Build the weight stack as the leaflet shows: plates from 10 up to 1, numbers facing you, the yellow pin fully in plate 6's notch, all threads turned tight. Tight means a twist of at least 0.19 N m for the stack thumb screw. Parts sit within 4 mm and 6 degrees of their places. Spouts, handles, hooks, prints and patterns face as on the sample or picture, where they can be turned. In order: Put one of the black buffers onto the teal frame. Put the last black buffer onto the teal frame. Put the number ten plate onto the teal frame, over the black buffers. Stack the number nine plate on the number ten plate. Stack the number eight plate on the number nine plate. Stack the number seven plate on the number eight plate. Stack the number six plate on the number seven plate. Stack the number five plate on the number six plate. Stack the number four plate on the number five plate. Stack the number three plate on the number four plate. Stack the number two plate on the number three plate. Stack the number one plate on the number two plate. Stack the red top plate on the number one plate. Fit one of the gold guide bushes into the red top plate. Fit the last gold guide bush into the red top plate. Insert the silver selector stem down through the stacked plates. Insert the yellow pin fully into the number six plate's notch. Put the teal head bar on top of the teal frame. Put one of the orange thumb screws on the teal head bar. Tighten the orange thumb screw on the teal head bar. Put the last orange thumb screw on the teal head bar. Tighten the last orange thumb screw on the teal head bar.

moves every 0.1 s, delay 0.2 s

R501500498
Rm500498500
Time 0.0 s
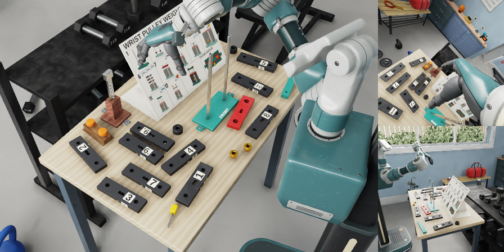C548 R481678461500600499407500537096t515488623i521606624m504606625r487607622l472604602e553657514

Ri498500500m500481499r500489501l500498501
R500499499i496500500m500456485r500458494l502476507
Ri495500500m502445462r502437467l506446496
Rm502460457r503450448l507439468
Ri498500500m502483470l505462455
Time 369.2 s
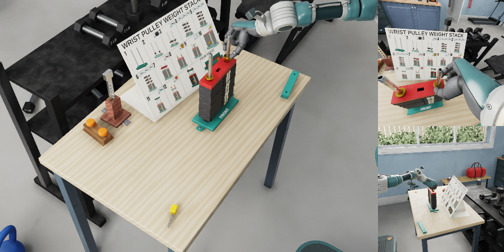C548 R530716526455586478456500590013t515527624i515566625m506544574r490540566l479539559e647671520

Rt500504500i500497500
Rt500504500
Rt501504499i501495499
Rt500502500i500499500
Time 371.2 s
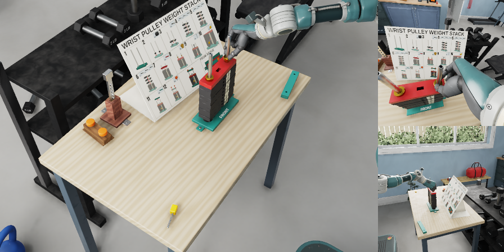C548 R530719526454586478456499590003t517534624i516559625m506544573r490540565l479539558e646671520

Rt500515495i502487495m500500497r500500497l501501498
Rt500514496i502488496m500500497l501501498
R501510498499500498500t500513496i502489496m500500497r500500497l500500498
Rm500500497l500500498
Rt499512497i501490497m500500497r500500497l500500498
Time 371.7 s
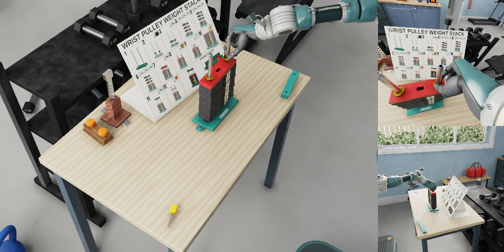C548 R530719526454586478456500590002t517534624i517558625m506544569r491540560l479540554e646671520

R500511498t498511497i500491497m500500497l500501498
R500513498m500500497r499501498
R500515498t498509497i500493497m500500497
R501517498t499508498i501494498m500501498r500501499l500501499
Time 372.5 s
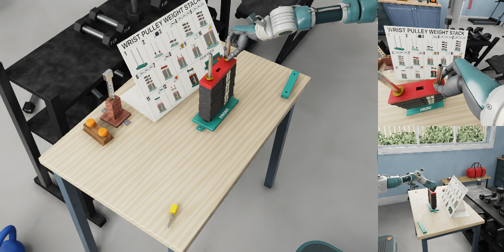C548 R531720527453586478456499590003t519534624i517558625m506545563r490542556l478542551e647672520

Rt498512496i501490496
Ri502491497
R500516497
R500517497t498515496i502488496
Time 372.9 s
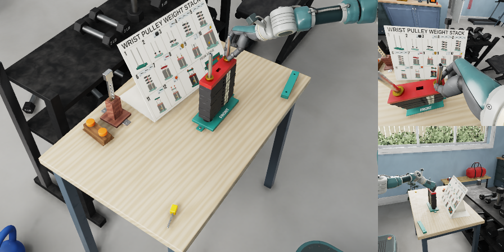C548 R530720526453586478456499590003t519534624i516558625m506545563r490542556l478542551e646672520

R499518497t498516495i502486495
R499518497
R500518497
Rt498514495i501488496
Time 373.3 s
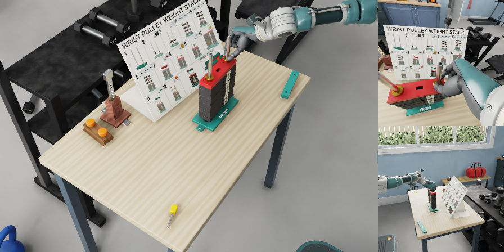C548 R531721527453586478456499590003t519534624i517558625m506545563r490542556l478542551e646672520

Ri500489496
R499517497t497513496
hold
Rt498514496i502489496
R500519497
R500520497
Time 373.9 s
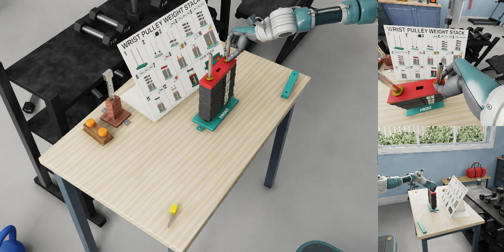C548 R530721526453586478456499590003t518533624i516558624m506545563r490542556l478542551e646672520

Rt498515495
R500516497i501488496
R500510497t498516495i501487496
R500504497i502487495
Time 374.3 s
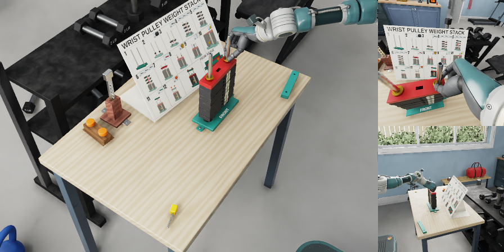C548 R530721526453586478456499590003t518533624i516558624m506545563r490542556l478542551e646672520

R500497497
R500495497t499514495i502489496
R500495497500500500500t498512496i501491497
R501495498t500509497i501493498
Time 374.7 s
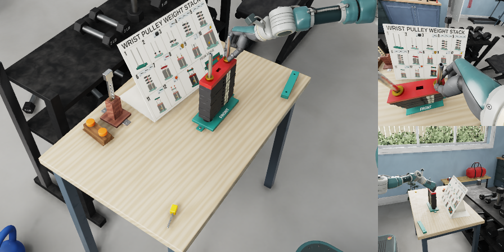C548 R530721526455587478456501590003t517534624i516558625m506545563r490542556l478542551e646672520

Rt500508498i501493498
Rt501506499i501496499
Rt500502499i500498499
Rt500499500i500499500
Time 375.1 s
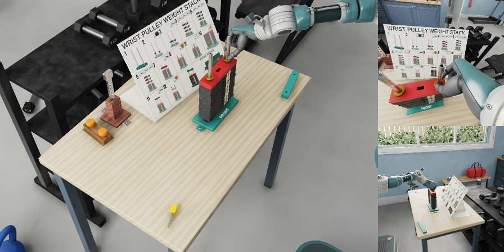C548 R530720526455586478456501590002t515535624i516558625m506545563r490542556l478542551e646671520

Ri500501500
Rt500499500i500502500
Rt500498500i500502500
Rt500497500i499503500
R500500498t500491500i499510500m500500503r500498503l500499501
Rt500488500i499513500m500498507r500498506l500498505
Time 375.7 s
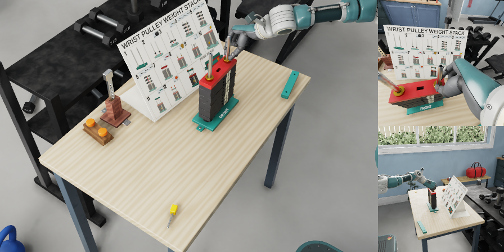C548 R531719526455586478457501590007t515531624i516560625m506545563r490542556l478542551e647671520

Rt500490500i500511500m500497506r500498506l500499504
Rm500499506r500500503l500499503
Rm500500505r500500502l501498503
Rt500499500i500501500r500500502l501499503
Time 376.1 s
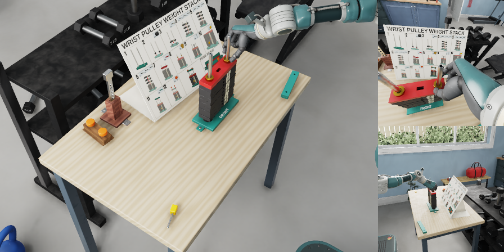C548 R530719526455586478457501590023t515520624i515573625m506543569r490540562l478540555e647671520

Rr500500502
Rm500500501r500500502l500500502
Rr500500502
Rl500500501
hold
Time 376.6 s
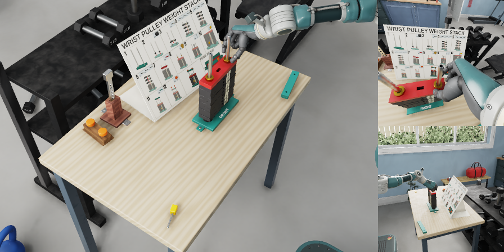C548 R530719526455586478457501590025t515519624i515574625m506543574r490540566l479539559e646671520

hold
R507495500
R518487501
R526481499
R529481495
R521487494
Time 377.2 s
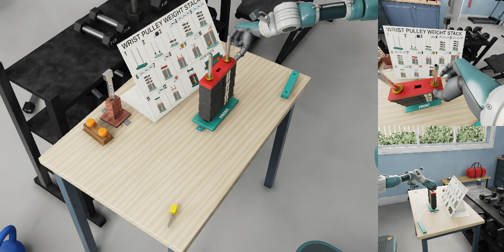C548 R538714526455586478457500590025t515519624i515574625m506543574r490540566l479539559e653669520

R509494496
hold
hold
hold
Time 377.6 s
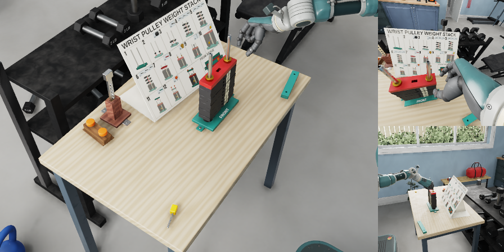C548 R542712525455586478457501590025t515519624i515574625m506543574r490540566l479539559e658667520

hold
hold
R501499499
hold
hold
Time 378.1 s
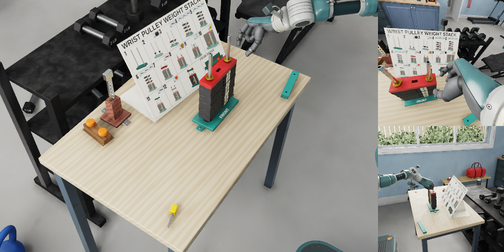C548 R542712526455586478457501590025t515519624i515574625m506543574r490540566l479539559e658667520

hold
Rt500498501i500502501m500500502
Rt500491502i501511502m499502514
Rt500481501i504520501m498512534
Rt500475499i507525499m499542546
Rt500478497m501555534
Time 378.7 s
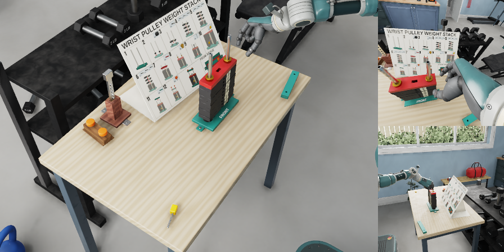C548 R542712526455586478457501590035t515513626i516582627m506543584r490540566l479539559e658667520

Ri505511497m502544514
Ri502504499m501526502
hold
R500499499i501500500m500501500
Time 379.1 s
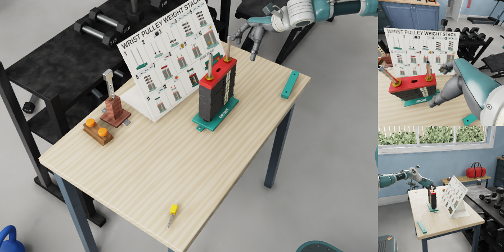C548 R542712526455586478457501590096t515489623i523603625m506598625r490540566l479539559e658667520

R494491501501498498500t500506502i500493501m500490500e492493502
R484479504503495494500t500511502i500488501m500489500
R472470502506492491500t500511501i500488500m500488500
R462466496507491490500t500511500i500490500m500488500
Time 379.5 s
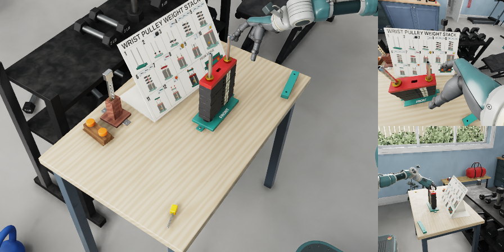C548 R541710527457588478455501589093t515491624i524600626m506598625r490540566l479539559e654665521

R457466489507491490500t500509500i500489500m500488500
R455470483508491490500t500510500i500489500m500488500
R454476479508491491500t500510500i500490500m500488500
R452481476508491492500t500509500i500489500m500489500e440485486
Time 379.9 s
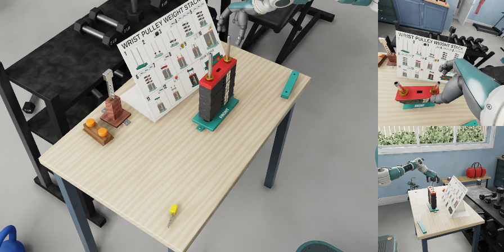C548 R525697525473595482444500583064t515505625i524585626m506583626r490540566l479539559e632660520

R452487473509491492500t500509500i500495500m500495500e442484482
R452493471509491492500t500510500i500494500m500497500
R452500471509491492500t500500499i500497500m500498500
R452505471510491492500t501504499i500494499m500495499r500500499l500501499
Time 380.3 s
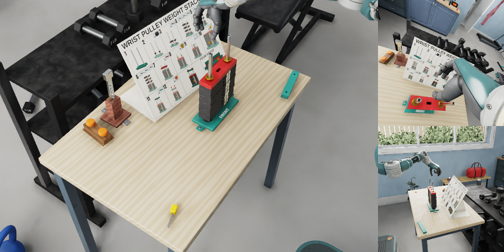C548 R503690514489599492432498573040t515518625i524573626m506572626r490540566l479539559e608653513

R454512471511491492500t500503500i500499500m500499500r499500500l500501500
R455517471511491493500t500505500i500498500m500499500r499500500
R461518475510492494500t500510498i500496499m500497499r500500498l501500499e457502459
R470518480508493496500t500502500i500500499m500501500r501500500l501499500
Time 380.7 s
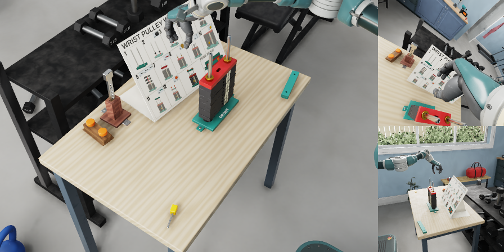C548 R486693504500600504423497564033t515521624i524569625m506569625r490540566l478539559e585653497

R482512488505495498500t500499500i500502500
R493507494l500500501
R499500499501500500500
hold
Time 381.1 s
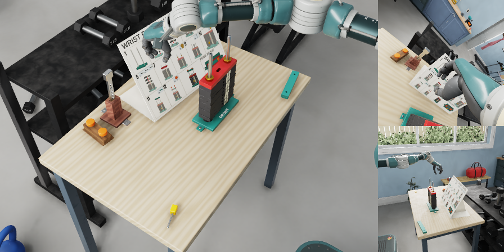C548 R475699497505599514418496557030t515524624i524569625m506569625r491540566l479539559e576654486

hold
hold
hold
R501500498
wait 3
B503501500
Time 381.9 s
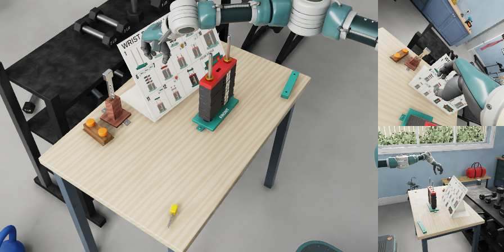C548 R475699498505599514418496557031t515524624i524570625m506570625r491540566l479539559e576654486

B510503501
B520507501
B530510502
B538513502
B543514503
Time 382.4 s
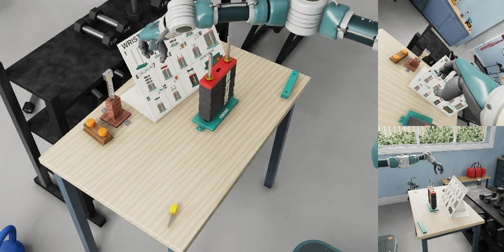C548 R470699499505599515418496557031t515524624i524570625m506570625r491540566l479539559e568654487

B545515503
B544515503
R502498498 B541514503
B537512502
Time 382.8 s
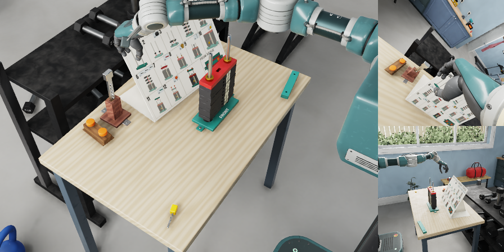C548 R450700503505599514417496556031t515524624i524570625m506570625r491540566l479539559e549654492

B530510502
B522507501
B511504501
hold
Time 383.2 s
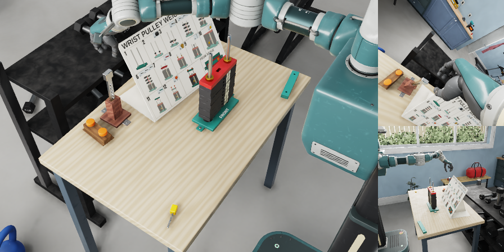C548 R434700506505599514417496556031t515524624i524570625m506570625r491540566l479539559e535654496

hold
hold
hold
hold
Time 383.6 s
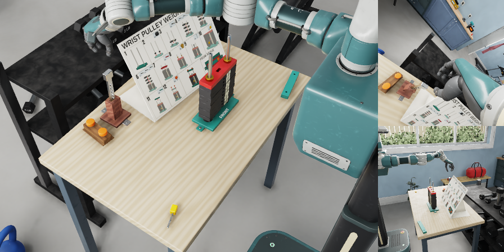C548 R433699506505599515417496556031t515524624i524570625m506570625r491540566l479539559e535653496

hold
hold
hold
hold
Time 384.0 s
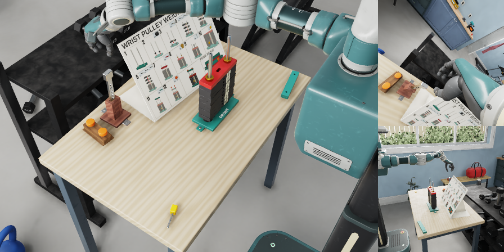C548 R432700506505599514417496556031t515524624i524570625m506570625r491540566l479539559e534654496

hold
R501510499
R501521500
R501525501
R501521501
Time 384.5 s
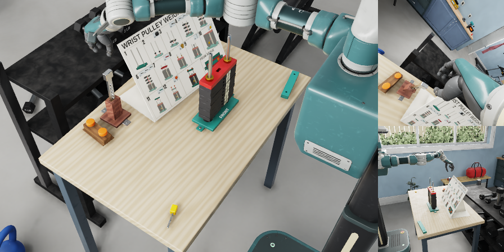C548 R432704506505599514417496556031t515524624i524570625m506570625r491540566l479539559e534656496

R501512500
hold
hold
hold
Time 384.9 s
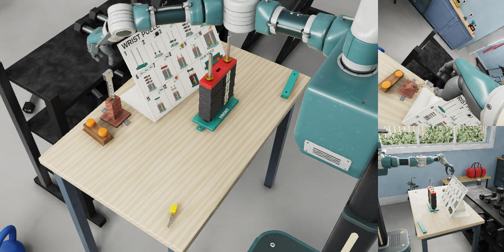C548 R432710507505599514417496556031t515524624i524570625m506570625r491540566l479539559e534659496

hold
R502511498
R502522497
R502526497500501500500
R501521498
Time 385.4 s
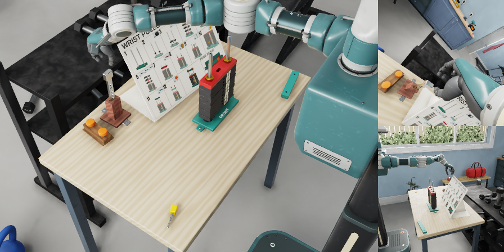C548 R433714507505599515417496556031t515524624i524570625m506570625r491540566l479539559e534662496

R501517498
R501514498
R501508498
R501503499
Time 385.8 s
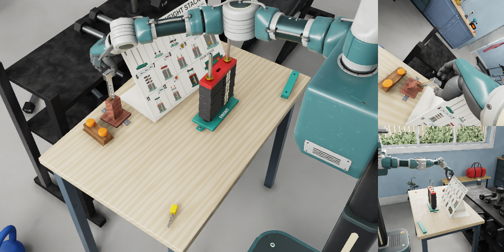C548 R433721507505599514418496556031t515524624i524570625m506570625r491540566l479539559e534666494

hold
hold
Rt500502500i500498500m500497500
Rt500504500i500496500m500495500
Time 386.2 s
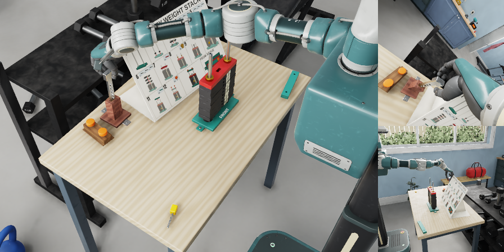C548 R433723507505599514418496556031t515524624i524570625m506570625r491540566l479539559e534666494

Ri500496500
Rt500503500i500496500m500495500
Rt500503500i500496500m500495500
Ri500495500m500495500
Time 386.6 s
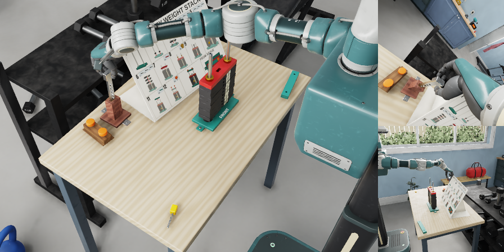C548 R433723507505599514418496556023t515527624i524565625m506564625r491540566l479539559e534666494

Rt500503500i500495500m500495500
Rt500503500i500495500m500495500
Rt500503501i500495500m501500500
Rt500499500i500495500m500501499
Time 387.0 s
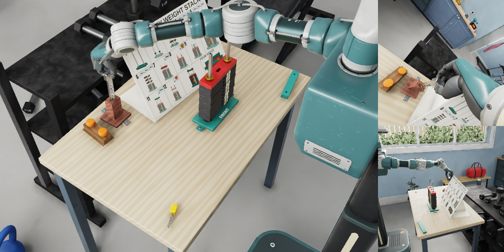C548 R433723507505599514418496556014t515530624i524560625m506559626r491540566l479539559e534666494

Rt500507498i499497499m500495498
Rt501515495i498494497m499491497r500500497l500500498
Rt502522493i498491496m499489496
Rt502521493l501500497
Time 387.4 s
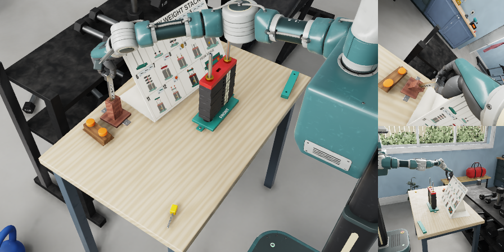C548 R433723507505599514418496556012t515531624i523558625m506558625r491540564l479539558e534666494

Rt502521493i499490497m500490496r500500497
Rm500489495l501501498
Ri498490496r499500497l500500498
R501498498
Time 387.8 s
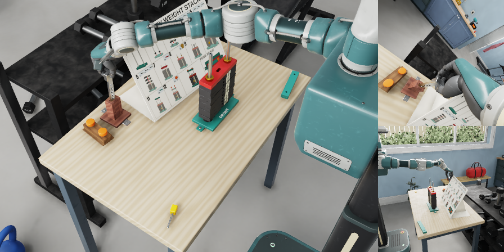C548 R433723507505599514418496556011t515532624i524557626m506557625r491540561l479539556e534666494

R501489498r500500497l500500498
R501477499e499486502
R501462499r500501498l500501498
R502452498
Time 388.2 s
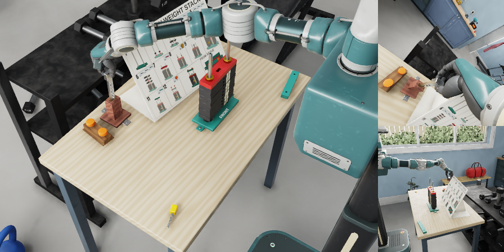C548 R433720507505599514418496556011t515532624i524557625m507557625r490540558l479540553e534664495

R504446497
R509446496r500501499l500501499
R525456495e517478522
R541467493e530483534
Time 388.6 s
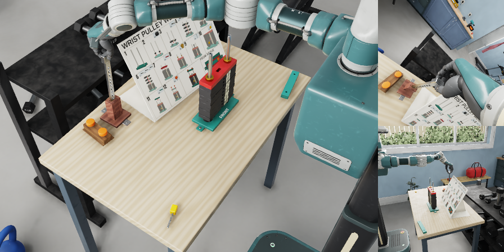C548 R435696506505599514418496556011t515532624i523557625m507557625r490541557l478541552e536654499

R551473496r499501499l500501499e536488537
R553475499e538490534
R552477502e539488530
R552478504
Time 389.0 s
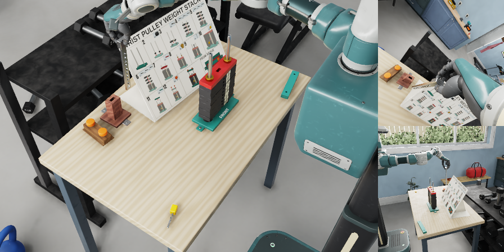C548 R454687506504599515418495556011t515532624i523557625m507557625r490542556l478542551e550648514

R552479507
R553481508
R554483509
R554483508
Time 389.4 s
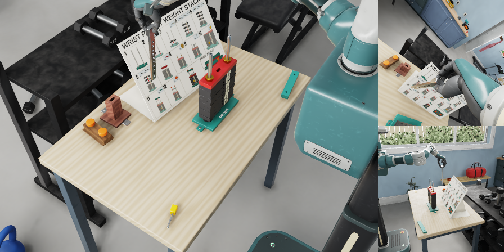C548 R475678509505599515417495556011t515532624i523557625m507557625r490542556l478542551e568644525

R554485508e549494515
R555486507500499499500
R555487505
R555489503i499492497r500501500
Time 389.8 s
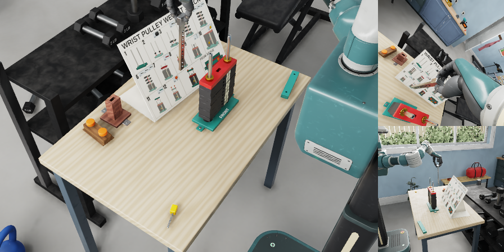C548 R498672513505599515417495556011t515532624i523557625m507557625r490542556l478542551e588642531

R551493502
R544498501
R528508500
R513516499
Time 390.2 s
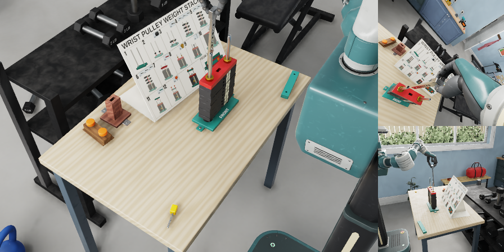C548 R521670515505599515417496556011t515532624i524557625m507557625r490543556l478542551e608644533

R503513498
hold
R500499498
hold
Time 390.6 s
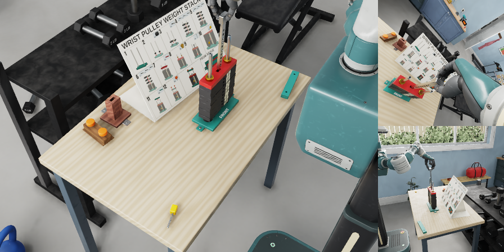C548 R523675515505599515417496556011t515532624i524557625m507557625r490543556l478542551e612646533

hold
hold
hold
R500500498
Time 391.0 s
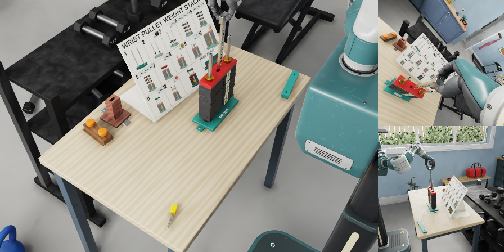C548 R523675515505599515417496556011t515532624i524557625m507557625r490543556l478542551e612646533

R500502498
R500504498
R500504499
R500503499
